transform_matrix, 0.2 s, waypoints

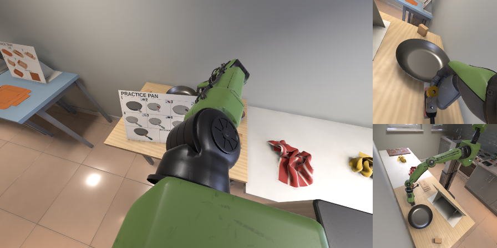R 141 -744 71, -3 11 -99, 91 -41 -7, 23, tips 16 24 124, 24 63 126, 6 63 125, -10 43 56. Base. Head -74 56. Camera 70 -69 698, 15 -54 -83, -96 -27 0
matrix: 0.412 0.911 -0.026 0.141 0.907 -0.407 0.113 -0.744 0.092 -0.070 -0.993 0.071; gripper: 0.023; thumb: 0.016 0.024 0.124; index: 0.024 0.063 0.126; middle: 0.006 0.063 0.125; ring: -0.010 0.043 0.056
base: 0.000 0.000 0.000
head: -1.300 0.970

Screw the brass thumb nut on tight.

matrix: 0.419 0.908 -0.022 0.140 0.903 -0.414 0.114 -0.744 0.094 -0.068 -0.993 0.071; gripper: 0.009; thumb: 0.017 0.048 0.118; index: 0.022 0.050 0.121; middle: 0.006 0.050 0.120
